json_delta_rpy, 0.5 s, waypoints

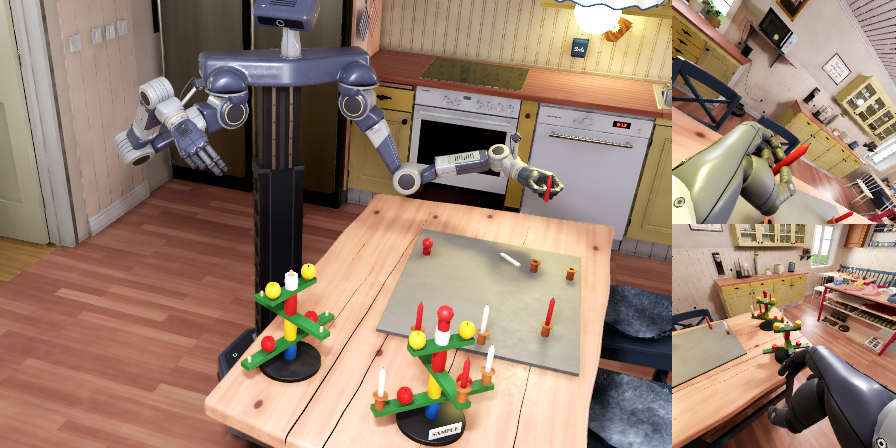R 459 -301 363, 0 58 -82, 100 0 0, 46, tips 15 16 125, 23 77 126, 6 78 126, -10 40 66, -21 39 59. L 543 653 217, 92 -34 -18, -34 -94 1, 1, tips 18 -35 106, 19 -57 107, 6 -44 68, -10 -41 61, -21 -40 55. Base. Camera 2104 -557 1063, -84 30 -46, 31 95 4

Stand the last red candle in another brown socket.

{"right": {"position": {"x": 1.5, "y": 1.0, "z": -0.3}, "rotation": {"roll": 0.0, "pitch": 0.1, "yaw": 0.0}, "thumb": {"thumb_x": 0.1, "thumb_y": -0.2, "thumb_z": 0.0}, "middle": {"middle_x": 0.0, "middle_y": -0.5, "middle_z": 0.0}, "ring": {"ring_x": -0.1, "ring_y": 0.6, "ring_z": -0.5}, "little": {"little_x": 0.1, "little_y": 0.7, "little_z": -0.8}}, "left": {"position": {"x": 1.3, "y": 1.1, "z": -1.4}, "rotation": {"roll": 0.1, "pitch": 0.0, "yaw": 0.0}, "thumb": {"thumb_x": -0.4, "thumb_y": -2.2, "thumb_z": -1.1}, "index": {"index_x": 0.3, "index_y": 2.2, "index_z": -1.0}, "middle": {"middle_x": 0.0, "middle_y": 0.0, "middle_z": 0.1}, "ring": {"ring_x": -0.1, "ring_y": 0.1, "ring_z": -0.1}, "little": {"little_x": 0.4, "little_y": 0.0, "little_z": 0.1}}, "base": {"forward": -41.9, "left": 124.1, "turn_left": -14.3}}
